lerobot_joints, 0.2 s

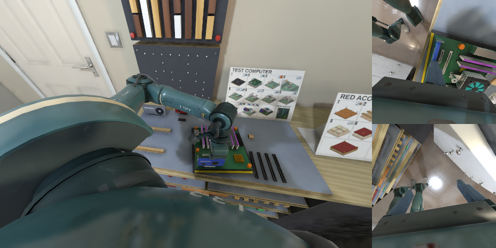R joints 99 83 -94 118 -86 95 -145, 362 -380 217, 0 0 -100, 0 -100 0, 110. L joints 71 52 -84 128 -105 90 32, 341 175 115, 0 0 -100, 69 72 0, 0. Torso joints 436. Base. Head 46 44. Camera 86 59 547, 50 51 -70, 72 -69 0
{"right_j1.pos": 99.5, "right_j2.pos": 83.4, "right_j3.pos": -93.6, "right_j4.pos": 118.1, "right_j5.pos": -86.3, "right_j6.pos": 94.6, "right_j7.pos": -145.2, "right_grip.pos": 100, "left_j1.pos": 71.1, "left_j2.pos": 51.8, "left_j3.pos": -83.6, "left_j4.pos": 128.0, "left_j5.pos": -104.5, "left_j6.pos": 90.4, "left_j7.pos": 31.6, "left_grip.pos": 0, "t1.pos": 436.1, "forward.pos": 0.0, "left.pos": 0.0, "turn_left.pos": 0.0, "pan.pos": 46.1, "tilt.pos": 44.4}

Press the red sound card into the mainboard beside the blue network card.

{"right_j1.pos": 99.4, "right_j2.pos": 83.4, "right_j3.pos": -93.6, "right_j4.pos": 118.1, "right_j5.pos": -86.3, "right_j6.pos": 94.5, "right_j7.pos": -145.2, "right_grip.pos": 100, "left_j1.pos": 71.7, "left_j2.pos": 52.5, "left_j3.pos": -83.0, "left_j4.pos": 128.1, "left_j5.pos": -103.5, "left_j6.pos": 90.8, "left_j7.pos": 30.9, "left_grip.pos": 0, "t1.pos": 436.2, "forward.pos": -0.1, "left.pos": 0.0, "turn_left.pos": 0.0, "pan.pos": 46.0, "tilt.pos": 44.4}
